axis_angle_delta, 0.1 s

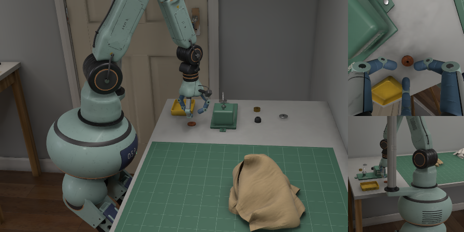R 218 209 824, 1 1 -100, -85 -53 -1, 39, tips 0 -29 132, 23 13 131, -23 13 132. Base. Camera 670 -1220 1549, -31 84 -44, 95 32 -5

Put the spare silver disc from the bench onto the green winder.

position: 2.0 0.8 3.8; rotation: 0.00 0.00 -1.00 2.0; gripper: 4.4; thumb: 0.0 -0.1 0.0; index: 0.3 0.2 0.1; middle: -0.3 0.2 0.1
